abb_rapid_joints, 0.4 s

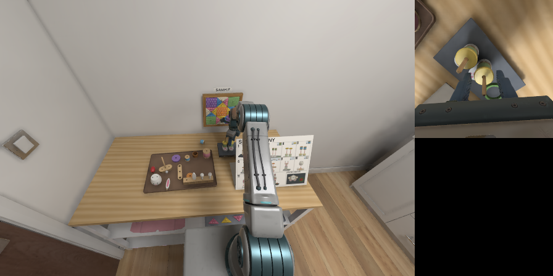R joints 6 60 0 69 -1 51 -59, 698 -68 841, -1 0 -100, 80 -59 0, 45. Torso joints 547. Base. Camera 5 145 1562, 71 -5 -70, -7 -100 0
MoveAbsJ [6.2,59.8,0.4,69.2,-0.8,51.5,-59.0], vmax, fine, tool0;
g_MoveTo 44.9;
Set_torso [546.8];
Set_base [0.0,0.0,0.0];

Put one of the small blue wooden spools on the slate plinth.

MoveAbsJ [6.4,56.8,0.6,69.5,-0.7,54.2,-59.1], vmax, fine, tool0;
